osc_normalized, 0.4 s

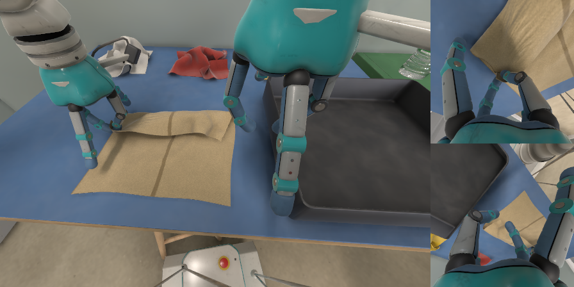R 277 -89 118, 0 0 -100, 24 97 -1, 18, tips 0 -16 123, 96 0 108, 0 16 123, -92 0 112. L 394 149 29, 0 0 -100, -16 -99 0, 0, tips 0 5 123, 76 0 122, 0 -7 124, -81 0 120. Base. Head -9 52. Camera 151 -11 253, 61 -9 -79, -15 -99 0

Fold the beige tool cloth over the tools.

[0.000, 0.000, 0.000, 0.000, 0.000, 0.000, 0.70, 0.000, 0.000, 0.000, 0.000, 0.000, 0.000, 0.000, 0.000, 0.000, 0.000, 0.000, 0.000, -0.009, 0.002, -0.024, 0.000, 0.000, 0.000, 1.00, 0.000, 0.010, 0.005, 0.000, 0.000, 0.000, 0.000, -0.006, 0.011, 0.009, 0.000, 0.008, 0.000, 0.000, 0.000, 0.000, 0.000]
